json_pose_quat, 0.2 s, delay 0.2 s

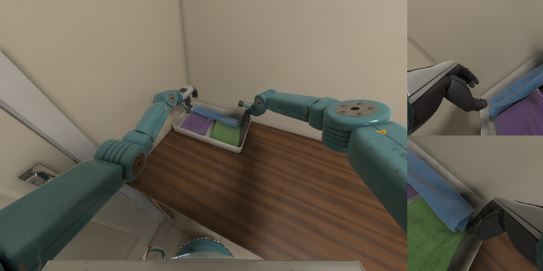R 679 -210 840, -15 26 -95, 94 -27 -22, 0, tips 16 38 123, 17 54 124, 6 45 63. L 768 56 930, 45 -23 -87, -80 34 -50, 43, tips 15 -18 125, 21 -76 125, 4 -76 125. Base. Head 0 49. Camera 149 0 1354, 66 0 -75, 0 -100 0
{"right": {"position": [0.679, -0.210, 0.840], "rotation": [0.153, -0.797, -0.584, -0.016], "gripper": 0.000, "thumb": [0.016, 0.038, 0.123], "index": [0.017, 0.054, 0.124], "middle": [0.006, 0.045, 0.063]}, "left": {"position": [0.768, 0.056, 0.930], "rotation": [0.127, -0.531, 0.807, -0.226], "gripper": 0.043, "thumb": [0.015, -0.018, 0.125], "index": [0.021, -0.076, 0.125], "middle": [0.004, -0.076, 0.125]}, "base": [0.000, 0.000, 0.000], "head": [-0.001, 0.849]}

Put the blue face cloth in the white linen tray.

{"right": {"position": [0.682, -0.211, 0.839], "thumb": [0.016, 0.046, 0.121], "index": [0.018, 0.047, 0.122], "middle": [0.006, 0.045, 0.062]}, "left": {"gripper": 0.044, "thumb": [0.015, -0.017, 0.125]}, "head": [0.001, 0.850]}
